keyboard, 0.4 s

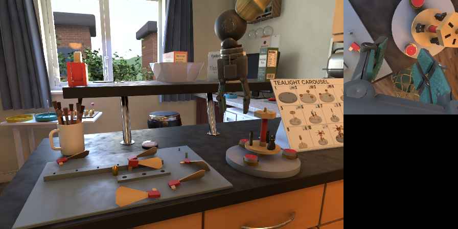R 192 115 656, 12 99 8, 91 -8 -40, 56. Base. Camera 311, 0 21 98, 100 0 0

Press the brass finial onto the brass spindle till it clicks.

> a97 f31 s25 k5 q17 l1
